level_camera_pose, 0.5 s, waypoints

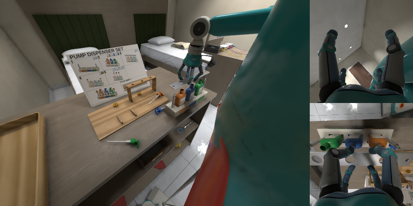R 172 258 479, 0 100 1, -99 0 13, 50, tips 0 -32 122, 32 0 122, 0 32 122, -32 0 122. L -185 -280 -72, 81 -57 -12, -3 17 -98, 126, tips 0 73 123, 73 0 123, 0 -73 123, -73 0 123. Base. Head -52 41. Camera 1212, 0 66 75, 100 0 0
R543564370500600501401500513050t500500500i500500500m500500500r500500500 L454430232581443488497517402126t500500500i500500500m500500500r500500500 B500500500 E500500

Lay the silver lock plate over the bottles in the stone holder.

R544567368500600501401500513035t500519493i473500489m500473489r527500489 L454430232581443488498517402126 E501500
